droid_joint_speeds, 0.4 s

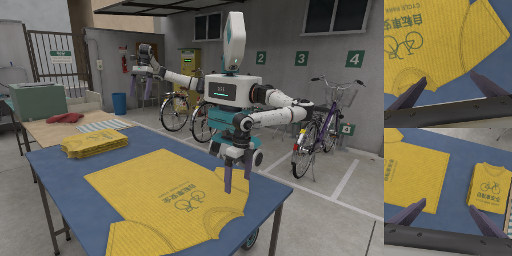R joints 113 50 -81 86 -85 105 -147, 525 -300 348, 26 2 -97, 9 -100 0, 128. L joints 85 57 -88 83 88 -87 -65, 510 381 77, -1 0 -100, -100 1 1, 128. Torso joints 344. Base. Camera 1197 789 567, -68 -67 -31, -70 71 1

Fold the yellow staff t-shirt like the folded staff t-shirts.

[-0.15, 0.00, -0.08, 0.20, -0.07, -0.11, 0.75, 0.11, -0.04, 0.00, -0.01, 0.00, -0.02, 0.04, 0.00, 0.10, 0.000, 0.000, 0.000, 0.000]
